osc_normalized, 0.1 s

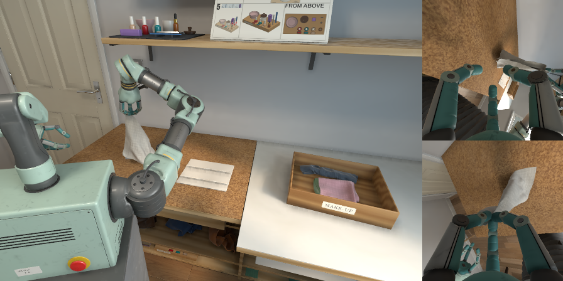R 574 -123 279, 42 13 -90, -89 -15 -43, 0, tips 0 -10 145, 5 3 143, -6 4 144. L 527 162 175, 38 -73 -56, 67 -20 72, 44, tips 0 30 147, 26 -15 147, -26 -15 147. Base. Camera -455 -295 666, 86 -16 -47, -18 -98 1

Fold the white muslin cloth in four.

[-0.030, 0.057, 0.066, 0.053, -0.007, -0.036, 1.00, 0.000, 0.000, 0.000, 0.000, 0.000, 0.000, 0.000, 0.000, 0.000, 0.000, 0.000, 0.000, 0.000, 0.000, 0.000, 0.38, 0.000, 0.000, 0.000, 0.000, 0.000, 0.000, 0.000, 0.000, 0.000, 0.000, 0.000, 0.000]
